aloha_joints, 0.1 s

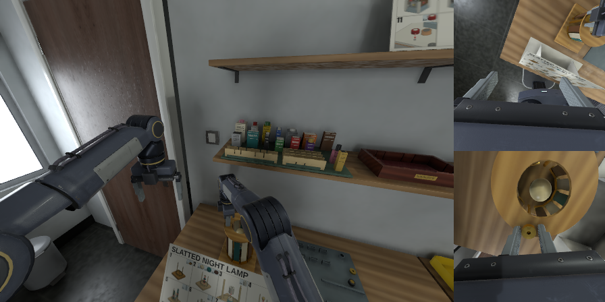R joints -34 61 -31 57 8 72 98, 595 -34 981, 0 0 -100, -99 -10 1, 30. L joints -20 19 1 63 -20 104 17, 457 186 1260, 0 0 -100, 0 -100 0, 110. Torso joints 544. Base. Camera 66 -4 1592, 91 -5 -41, -5 -100 0
[-0.349, 0.336, 0.018, 1.101, -0.343, 1.819, 0.300, 1.00, -0.591, 1.067, -0.541, 1.003, 0.139, 1.250, 1.703, 0.27, 0.544, 0.000, 0.000, 0.000]

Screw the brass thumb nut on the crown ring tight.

[-0.349, 0.337, 0.018, 1.101, -0.343, 1.819, 0.300, 1.00, -0.585, 1.058, -0.518, 1.012, 0.113, 1.237, 1.604, 0.27, 0.544, 0.000, 0.000, 0.000]
